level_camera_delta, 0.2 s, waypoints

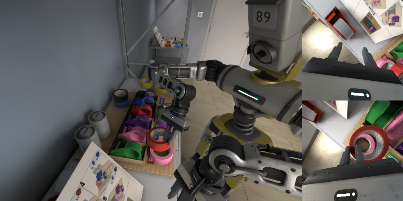R 72 459 351, -26 91 -33, -65 9 75, 17. L 78 436 117, -34 93 -17, -44 0 90, 61. Base. Camera 605, 0 59 80, 100 -1 0

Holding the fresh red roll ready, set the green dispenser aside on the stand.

R500480520486489501484 L501500500501500499500 B500500500
